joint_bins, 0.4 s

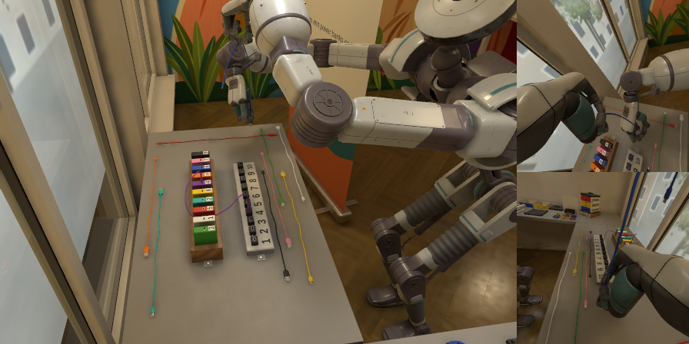R joints 87 63 -49 97 117 -82 -32, 650 -301 140, -34 18 -92, 37 93 5, 0, tips 24 45 133, 28 67 136, 9 54 84. L joints 128 3 -61 86 72 -90 35, 686 -275 436, 0 0 -100, -71 71 0, 0, tips 24 -50 134, 28 -65 136, 9 -56 78. Torso joints 368. Base. Camera 811 942 880, -12 -78 -61, -99 15 0

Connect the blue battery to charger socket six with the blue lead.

133 139 133 133 124 131 145 0 128 128 128 128 127 128 128 129 125 118 139 131 145 121 130 155 0 128 128 128 128 128 128 128 128 128 128 128 128 128
